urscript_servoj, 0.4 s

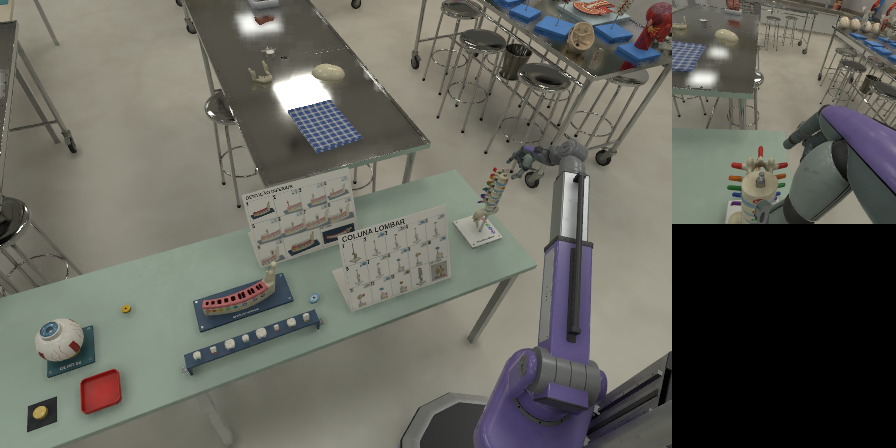R joints 70 105 202 31 -73 -5, 422 -655 361, 38 26 -89, 55 -84 -1, 40, tips 15 7 122, 15 87 122, 6 36 86, -8 31 77, -18 32 69. Torso joints 606. Base. Camera 297 662 1390, 35 -54 -76, -82 -58 3
servoj([1.2249, 1.8338, 0.202, 0.5447, -1.2726, -0.0828])
rq_move(145)
set_thumb([0.015, 0.007, 0.122])
set_index([0.015, 0.087, 0.122])
set_middle([0.006, 0.036, 0.086])
set_ring([-0.008, 0.031, 0.077])
set_little([-0.018, 0.032, 0.069])
set_torso([0.606])
set_base([0.000, 0.000, 0.0000])

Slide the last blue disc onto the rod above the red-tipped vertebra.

servoj([1.1414, 1.8822, 0.184, 0.5012, -1.3117, -0.0672])
rq_move(160)
set_thumb([0.015, 0.011, 0.122])
set_index([0.015, 0.084, 0.122])
set_middle([0.006, 0.037, 0.086])
set_ring([-0.009, 0.031, 0.078])
set_little([-0.018, 0.032, 0.070])
set_base([0.000, 0.000, 0.0001])
